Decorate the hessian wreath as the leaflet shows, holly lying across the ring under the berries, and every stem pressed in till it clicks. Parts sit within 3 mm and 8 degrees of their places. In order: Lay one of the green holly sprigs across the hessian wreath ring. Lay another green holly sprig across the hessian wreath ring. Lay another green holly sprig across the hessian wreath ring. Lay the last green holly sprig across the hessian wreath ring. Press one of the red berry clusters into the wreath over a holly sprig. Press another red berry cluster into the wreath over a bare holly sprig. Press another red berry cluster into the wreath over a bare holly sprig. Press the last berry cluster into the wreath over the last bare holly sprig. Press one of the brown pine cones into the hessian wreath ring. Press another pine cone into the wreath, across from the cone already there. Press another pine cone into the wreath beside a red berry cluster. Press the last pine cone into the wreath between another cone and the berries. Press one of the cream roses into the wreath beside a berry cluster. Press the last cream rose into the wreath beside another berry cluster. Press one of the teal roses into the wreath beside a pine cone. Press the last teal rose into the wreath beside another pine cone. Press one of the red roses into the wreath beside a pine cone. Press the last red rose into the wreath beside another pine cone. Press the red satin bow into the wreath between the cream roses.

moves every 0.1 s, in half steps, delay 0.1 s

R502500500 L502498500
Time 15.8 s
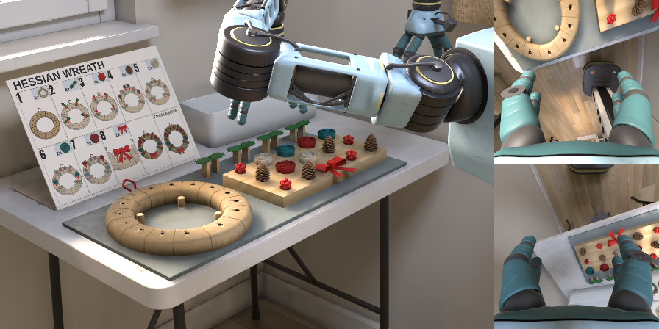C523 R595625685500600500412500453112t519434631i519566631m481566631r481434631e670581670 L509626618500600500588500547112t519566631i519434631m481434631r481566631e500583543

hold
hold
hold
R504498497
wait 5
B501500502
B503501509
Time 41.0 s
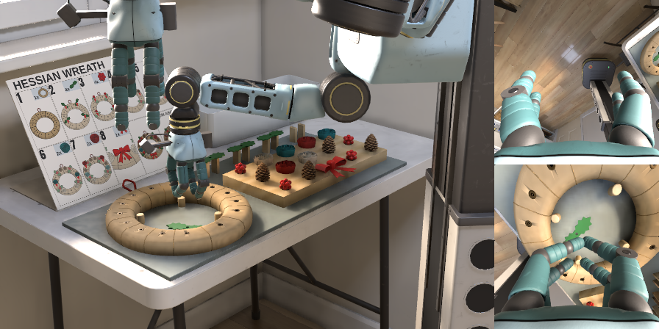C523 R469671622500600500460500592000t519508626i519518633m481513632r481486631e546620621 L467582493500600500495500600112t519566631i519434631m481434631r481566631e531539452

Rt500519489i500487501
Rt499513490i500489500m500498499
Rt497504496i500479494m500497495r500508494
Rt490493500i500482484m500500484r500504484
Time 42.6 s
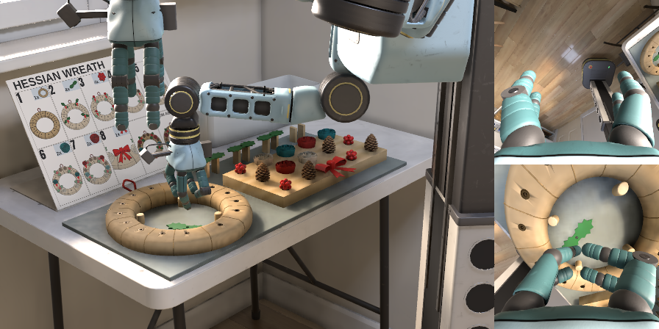C523 R469678622500600500460500592000t501500632i519514606m481513605r481487606e546620621 L467582493500600500495500600112t519566631i519434631m481434631r481566631e531539452

R501546504
R503536504
R502526502
R502516502
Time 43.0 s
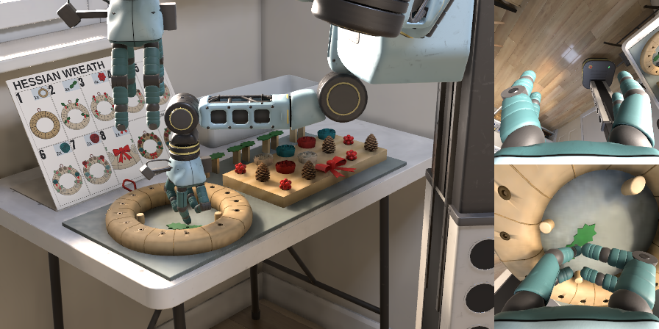C523 R469684623501600500460500592000t501501632i519513606m481513605r481487606e545620622 L467582493500600500495500600112t519566631i519434631m481434631r481566631e531539452

R501508504
R500504512
R500502522
R501502535t500499501
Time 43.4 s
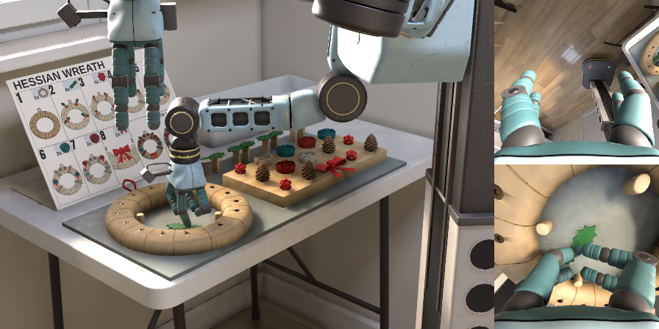C523 R469686623500600500460500592000t501501632i519513606m481513605r481487606e545620622 L467582493500600500495500600112t519566631i519434631m481434631r481566631e531539452

R502502538
R501502535
R501504526
R501504516
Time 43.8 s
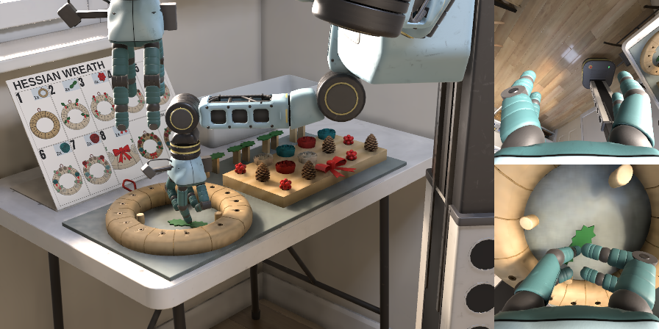C523 R469685628500600500460500592000t501499633i519513606m481513605r481487606e544621624 L467582493500600500495500600112t519566631i519434631m481434631r481566631e531539453

R502500510
R503494505t500502499
R503482504500508500500
R500470502500524500500
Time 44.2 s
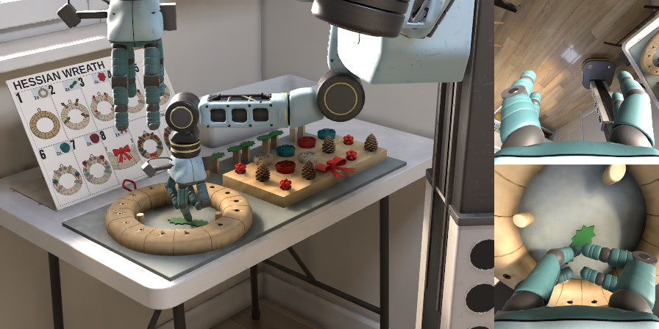C523 R469685630500600500460500592000t501500632i519513606m481513605r481487606e544621625 L467582493500600500495500600112t519566631i519434631m481434631r481566631e531539453

R500458500500538500500
R500452500500546500500t500499500e496496480
R500452500500550500500e497498495
R500456500500550500500e497500496
